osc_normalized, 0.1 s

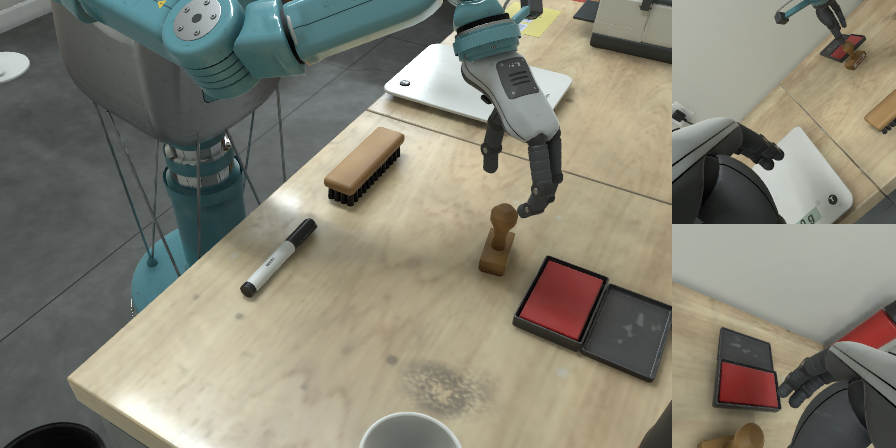R 723 -235 115, 0 0 -100, 82 -58 0, 64, tips 15 7 124, 21 86 125, 4 86 125. L 369 42 217, 0 0 -100, -100 0 0, 96, tips 15 12 123, 21 -106 124, 4 -106 125. Camera 859 -797 536, -41 63 -66, 85 53 -1

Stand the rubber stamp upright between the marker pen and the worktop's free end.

[0.000, 0.000, -0.075, 0.000, 0.000, 0.000, -0.12, 0.000, 0.000, 0.000, 0.000, 0.000, 0.000, 0.000, 0.000, 0.000, 0.000, 0.000, 0.000, 0.000, 0.000, 0.000, -1.00, 0.000, 0.000, 0.000, 0.000, 0.000, 0.000, 0.000, 0.000, 0.000]
